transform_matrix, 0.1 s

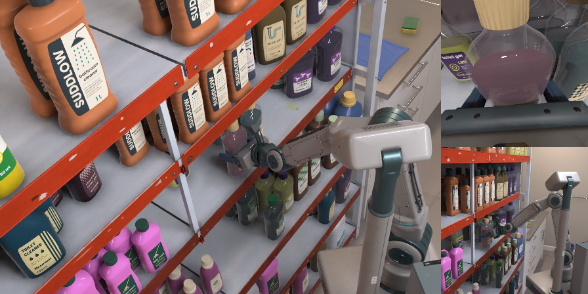R 441 427 1200, 70 60 -39, 65 -76 0, 80. Camera -696 440 2370, 70 1 -71, -10 -99 -12
matrix: 0.295 0.650 0.701 0.441 0.258 -0.760 0.596 0.427 0.920 0.005 -0.392 1.200; gripper: 0.080

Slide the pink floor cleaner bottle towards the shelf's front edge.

matrix: 0.294 0.650 0.701 0.441 0.257 -0.760 0.597 0.427 0.921 0.005 -0.390 1.200; gripper: 0.069
